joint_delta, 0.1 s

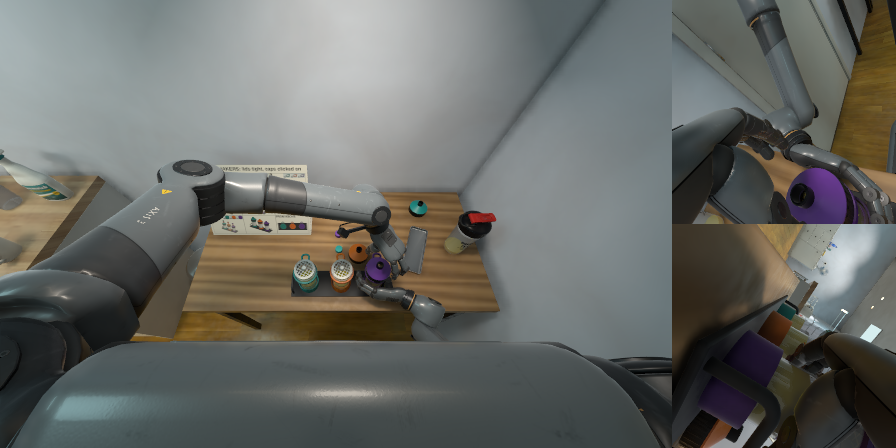R joints -12 20 -31 56 -33 58 -57, 396 -127 874, 92 36 -14, -36 93 1, 86, tips 17 -7 124, 28 95 125, 6 95 125, -17 95 121. L joints 69 20 -89 90 103 -50 -63, 377 -139 1022, 2 0 -100, 68 73 1, 89, tips 17 6 124, 28 -99 125, 6 -100 125, -13 -40 67. Torso joints 911. Base. Head 0 58. Camera 119 0 1651, 53 0 -85, 0 -100 0

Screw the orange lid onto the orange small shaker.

R458518506540496504496497t500504500i500500500m500500500r500499500 L500499500499500500500501t501501500i500500500m500500500r500500500 B500500500
